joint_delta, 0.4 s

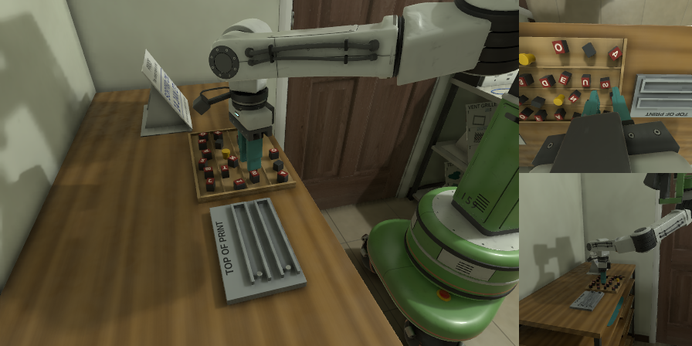R joints -64 71 98 90 -71 -82 135, 786 117 66, 0 0 -100, -27 96 0, 26. Torso joints 532. Base. Camera 863 634 412, -15 -79 -59, -98 18 0

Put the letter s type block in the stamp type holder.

R499498504496499505523500 B500500500
